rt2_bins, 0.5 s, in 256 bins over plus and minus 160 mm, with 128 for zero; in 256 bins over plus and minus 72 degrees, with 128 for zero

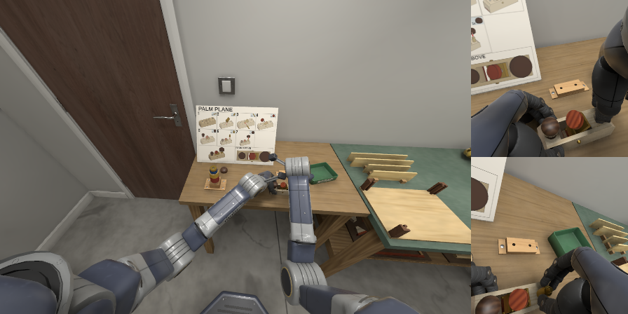R 565 -202 60, -1 0 -100, 80 -60 -1, 11, tips 16 35 124, 24 60 125, 6 63 125, -10 42 58, -22 41 53. L 562 -122 28, 5 -53 -85, -100 -7 -1, 32, tips 16 -23 124, 24 -70 125, 7 -70 125, -10 -43 56, -22 -42 51. Base. Head 6 43. Camera 116 9 625, 72 8 -68, 11 -99 0

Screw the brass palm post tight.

0 128 128 128 129 128 232 226 128 128 128 128 128 128 128 127 128 128 128 128 128 128 128 128 128 128 128 128 128 210 128 128 128 128 128 128 128 128 128 128 128 128 128 128 128 128 128 128 128 128
